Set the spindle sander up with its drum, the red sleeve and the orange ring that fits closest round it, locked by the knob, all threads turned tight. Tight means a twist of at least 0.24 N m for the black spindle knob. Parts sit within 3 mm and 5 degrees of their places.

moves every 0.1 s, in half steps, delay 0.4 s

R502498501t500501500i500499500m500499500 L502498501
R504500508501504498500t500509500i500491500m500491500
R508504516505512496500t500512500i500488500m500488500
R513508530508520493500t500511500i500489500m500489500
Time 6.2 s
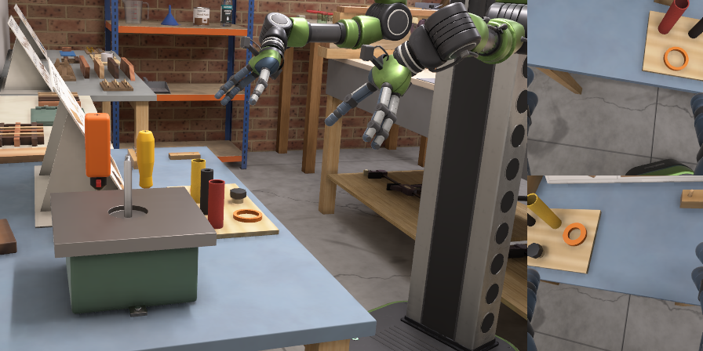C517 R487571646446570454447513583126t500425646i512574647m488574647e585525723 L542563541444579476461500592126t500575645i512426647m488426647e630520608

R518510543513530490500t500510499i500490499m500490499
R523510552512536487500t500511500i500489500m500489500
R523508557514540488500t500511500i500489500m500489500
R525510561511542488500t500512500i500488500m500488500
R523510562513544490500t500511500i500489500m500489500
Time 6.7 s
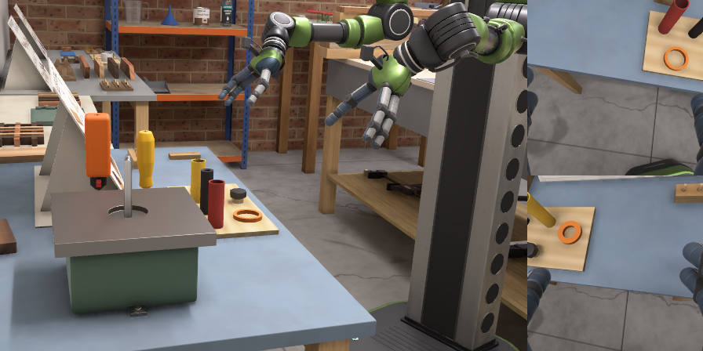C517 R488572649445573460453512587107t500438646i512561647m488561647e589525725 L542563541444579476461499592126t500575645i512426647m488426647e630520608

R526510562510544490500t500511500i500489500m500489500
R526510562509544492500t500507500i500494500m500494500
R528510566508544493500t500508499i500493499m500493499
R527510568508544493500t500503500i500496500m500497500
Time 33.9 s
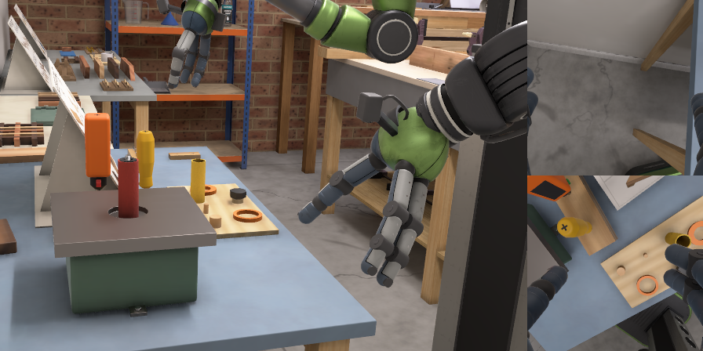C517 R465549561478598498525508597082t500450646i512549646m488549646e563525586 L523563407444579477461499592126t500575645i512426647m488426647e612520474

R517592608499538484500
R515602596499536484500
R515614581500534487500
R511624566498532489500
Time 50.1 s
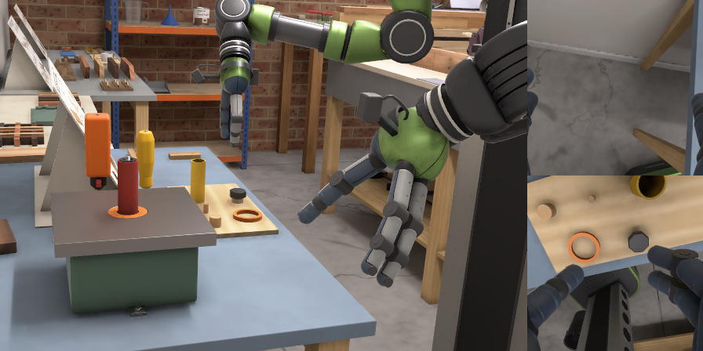C517 R488582579500600499483501599054t500464646i512535647m488535646e571525585 L523563407444579477461499592126t500575645i512426647m488426647e612520474

hold
R503514502
hold
hold
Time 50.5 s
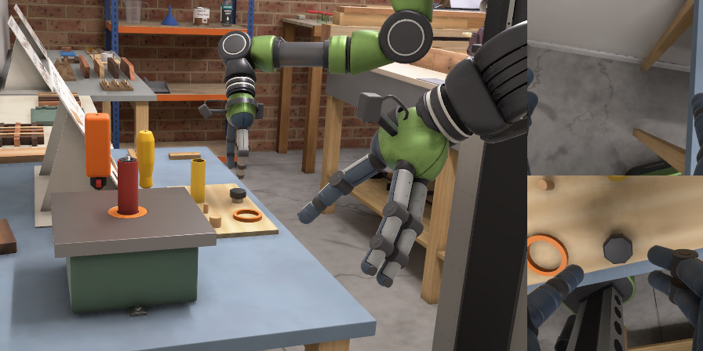C517 R491599585500600500482500598054t500464646i512535647m488535646e570525584 L523563407444579477461500592126t500575645i512426647m488426647e612520474

hold
hold
hold
R502508501t500505500i500495500m500495500
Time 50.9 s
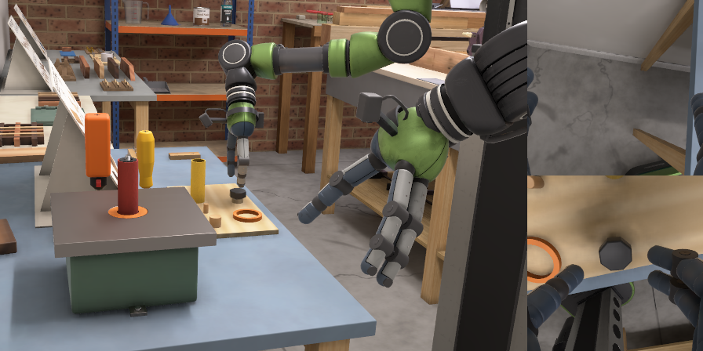C517 R491601585500600500482500598054t500464646i512535647m488535646e570525584 L523563407444579477461499592126t500575645i512426647m488426647e612520474

R502520501
R500534500t500505500i500495500m500495500
R500540500t500505500i500495500m500495500
R500538500499500502500t500505500i500495500m500495500
R502532501t500505500i500495500m500495500
R502520501t500505500i500495500m500495500
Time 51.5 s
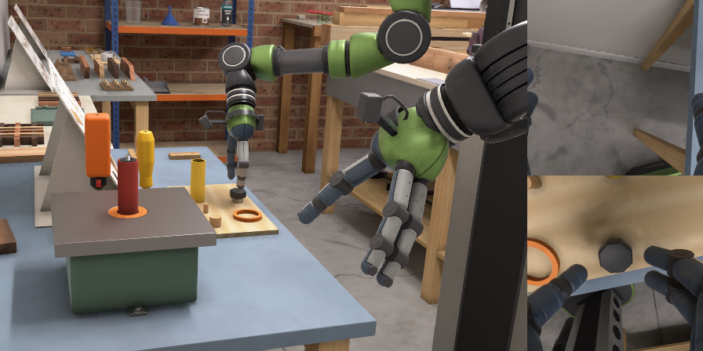C517 R491603585500600500482500598046t500469646i512531647m488531646e569525585 L523563407444579477461499592126t500575645i512426647m488426647e612520474

Rt500505500i500495500m500495500
Rt500505500i500495500m500495500
R502500501t500501500i500495500m500495500
Rt500503499i500498500m500498500
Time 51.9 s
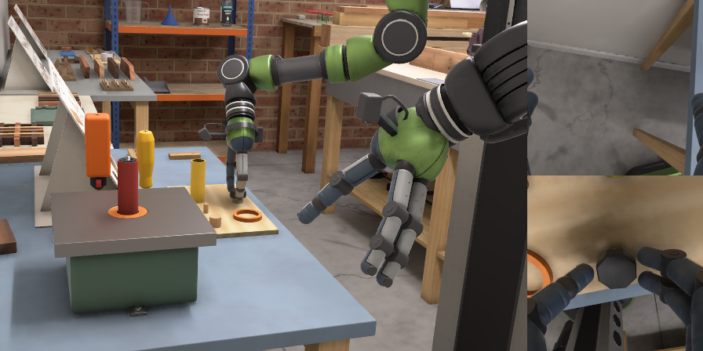C517 R491609585500600500482500598034t500475646i512525647m488526646e568525585 L523563407444579477461500592126t500575645i512426647m488426647e612520474

R502498501t500508497i500496498m500496498
R502486501t500512496i500493498m500494498
R500468500i500493497m500493497
R500440497500498500500i500491498m500491498
R499416492
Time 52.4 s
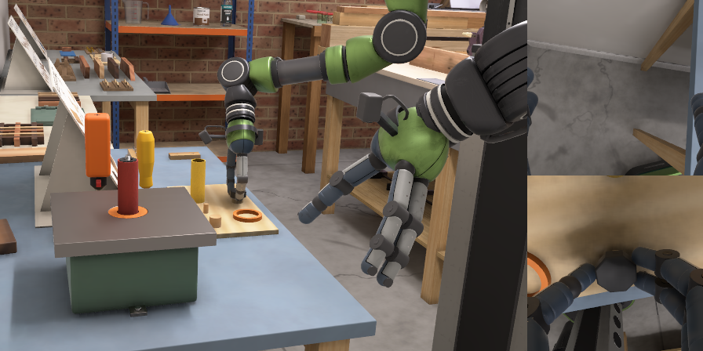C517 R491609585499600500482500598029t500477646i512522647m488523647e568525585 L523563407444579477461499592126t500575645i512426647m488426647e612520474

R494392481500496500500
R490380470498494499500
R485376454498492499500
R479378442498492499500
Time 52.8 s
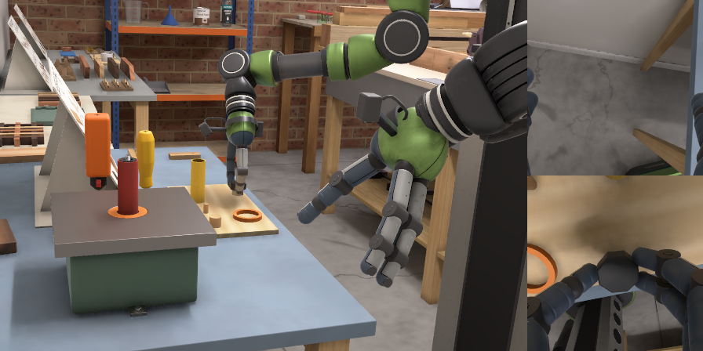C517 R491602585499600500482500598028t500478645i512522647m488523646e570525585 L523563407444579477461500592126t500575645i512426647m488426647e612520474

R473386430500490500500
R468392419500490500500
R465402409500490500500
R463408402498490499500
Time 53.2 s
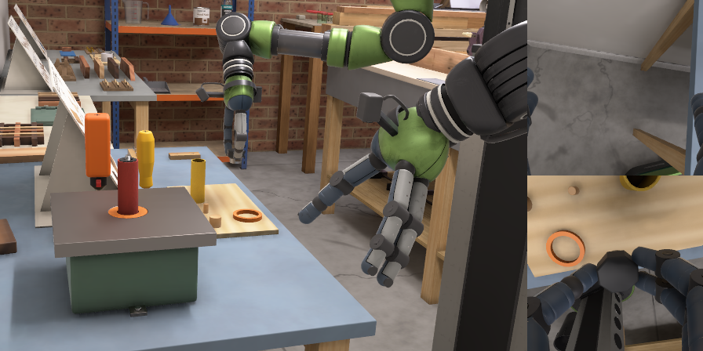C517 R488582578500600500478500598028t500478645i512522647m488523647e570525585 L523563407444579477461500592126t500575645i512426647m488426647e612520474

R462416397498490499500
R460424393498488499500
R458432389497488500500
R456438385497488500500
